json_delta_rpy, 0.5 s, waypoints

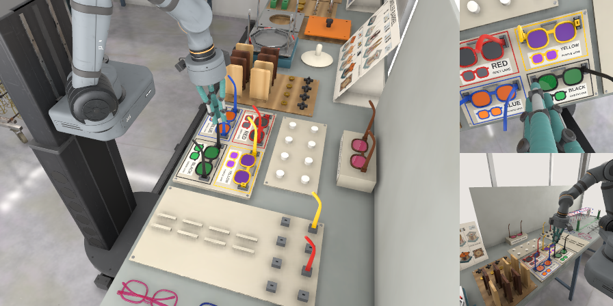R 408 60 134, 18 1 -98, 48 -88 8, 16. Camera 657 -666 768, -20 67 -72, 96 28 0

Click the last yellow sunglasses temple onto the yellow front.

{"arm": {"position": {"x": 69.2, "y": -48.3, "z": 45.8}, "rotation": {"roll": -0.3, "pitch": 0.4, "yaw": 0.0}}}
